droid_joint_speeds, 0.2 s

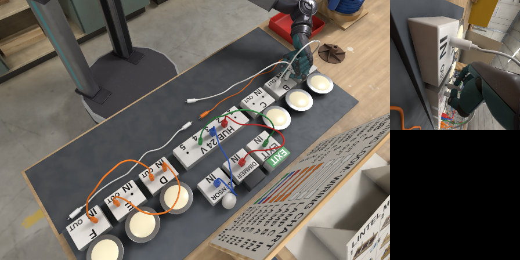R joints -9 74 300 -72 -75 30, 832 -87 64, -32 -83 -46, 93 -37 2, 0, tips 18 36 105, 20 57 104, 7 32 70, -8 29 66, -17 30 60. Torso joints 685. Base. Camera 847 -764 769, -22 43 -87, 88 48 1

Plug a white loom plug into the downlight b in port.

[0.01, -0.01, 0.003, 0.00, 0.01, 0.00, 0.99, 0.000, 0.000, 0.000, 0.000, 0.000, 0.000, 0.000, 0.000, 0.000, 0.000, 0.000, 0.000, 0.000, 0.000, 0.000, 0.000, 0.000, 0.000, 0.00]
